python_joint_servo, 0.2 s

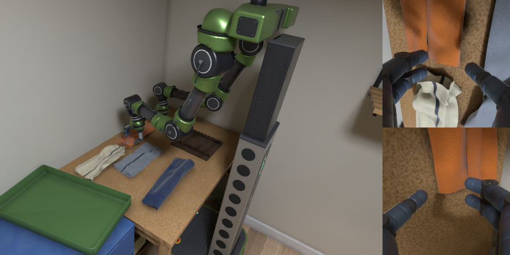R joints -11 13 80 5 -113 12, 552 -130 66, 34 1 -94, 94 -1 34, 46, tips 0 -32 145, 12 31 147, -12 31 147. L joints -13 13 80 6 -113 14, 548 114 68, 34 -2 -94, -94 -1 -34, 46, tips 0 32 145, 12 -31 147, -12 -31 146. Torso joints 734. Base. Camera -273 1054 939, 37 -77 -52, -86 -50 13
right.servo_j([-0.188, 0.233, 1.394, 0.086, -1.964, 0.214])
right.gripper.move(0.046)
right.move_thumb(0.000, -0.032, 0.145)
right.move_index(0.012, 0.031, 0.147)
right.move_middle(-0.012, 0.031, 0.147)
left.servo_j([-0.222, 0.232, 1.400, 0.100, -1.965, 0.244])
left.gripper.move(0.046)
left.move_thumb(0.000, 0.032, 0.145)
left.move_index(0.012, -0.031, 0.147)
left.move_middle(-0.012, -0.031, 0.146)
torso.move(0.734)
base.move(0.000, 0.000, 0.000)

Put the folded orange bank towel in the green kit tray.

right.servo_j([-0.185, 0.243, 1.379, 0.089, -1.968, 0.212])
left.servo_j([-0.222, 0.245, 1.379, 0.101, -1.971, 0.246])
